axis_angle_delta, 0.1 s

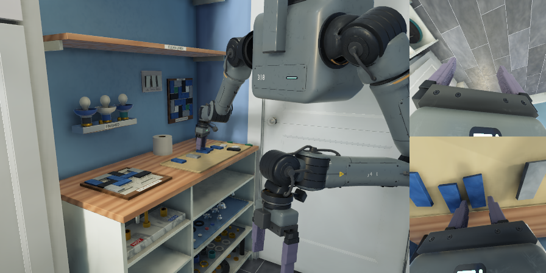R -82 -847 38, 8 -12 -99, 83 56 0, 45. L 268 218 55, 9 5 -99, 2 100 5, 94. Base. Camera 677 685 465, -45 -87 -21, -89 46 0

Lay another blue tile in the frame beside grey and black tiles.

right position: 0.0 0.1 -0.9
left position: 0.0 0.0 0.0
base: 0.0 0.0 0.0
